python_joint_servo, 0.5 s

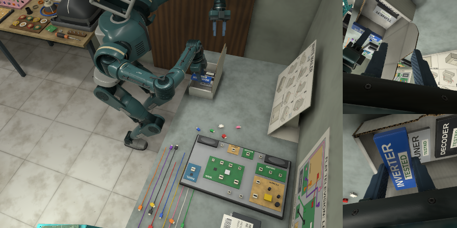R joints 93 24 -93 105 81 -88 87, 450 -54 821, 20 -4 -98, 11 99 -1, 39. L joints 90 57 -77 94 118 -72 -33, 506 182 932, 12 -64 -75, 94 31 -11, 40. Torso joints 245. Base. Camera 606 -1031 1876, -20 55 -81, 97 24 -7
right.servo_j([1.625, 0.426, -1.616, 1.836, 1.407, -1.539, 1.523])
right.gripper.move(0.039)
left.servo_j([1.569, 0.995, -1.350, 1.646, 2.065, -1.251, -0.581])
left.gripper.move(0.040)
torso.move(0.245)
base.move(0.000, 0.000, 0.000)

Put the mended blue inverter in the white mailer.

right.servo_j([1.623, 0.423, -1.617, 1.832, 1.402, -1.534, 1.523])
right.gripper.move(0.034)
left.servo_j([1.549, 0.774, -1.292, 1.256, 2.238, -1.438, -1.082])
torso.move(0.244)
